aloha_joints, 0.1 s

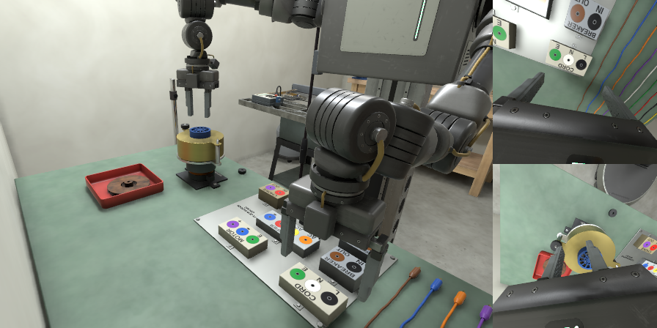R joints 107 59 -119 124 -73 -1 124, 414 -387 1046, 1 0 -100, -47 88 0, 42. L joints 42 -9 0 67 -18 -110 23, 640 153 960, 0 0 -100, 0 100 0, 110. Torso joints 863. Base. Camera 956 278 1253, -69 -60 -40, -67 74 3
[0.741, -0.154, -0.007, 1.163, -0.313, -1.928, 0.404, 1.00, 1.872, 1.030, -2.076, 2.157, -1.279, -0.011, 2.168, 0.38, 0.863, 0.000, 0.000, 0.000]

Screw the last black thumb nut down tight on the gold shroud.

[0.743, -0.154, -0.008, 1.161, -0.313, -1.927, 0.405, 1.00, 1.858, 0.947, -2.060, 2.314, -1.275, -0.047, 1.973, 0.38, 0.862, 0.000, 0.000, 0.000]
